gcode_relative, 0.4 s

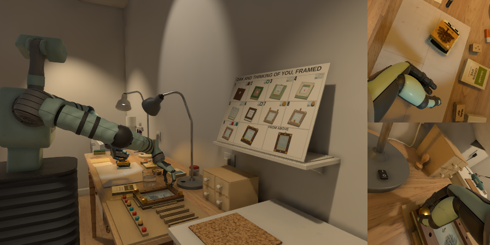R 587 -133 47, 0 0 -100, 54 -84 0, 15, tips 14 24 105, 18 51 106, 4 51 105. L 447 241 112, 90 -15 -42, 33 -41 85, 13, tips 10 -16 105, 17 -43 105, 3 -42 105. Base. Camera 198 -1168 445, 41 91 -9, 91 -41 -1

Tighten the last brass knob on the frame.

T1 G91 G1 X0.5 Y0.1 Z3.3 A0.0 B0.0 C0.5 S17.1
T1 M100 (thumb) -2.1 -18.1 5.2
T1 M100 (index) 0.9 13.9 4.5
T1 M100 (middle) 0.4 5.5 2.0
T2 G91 G1 X0.0 Y0.0 Z0.0 A0.0 B0.0 C0.0 S13.2
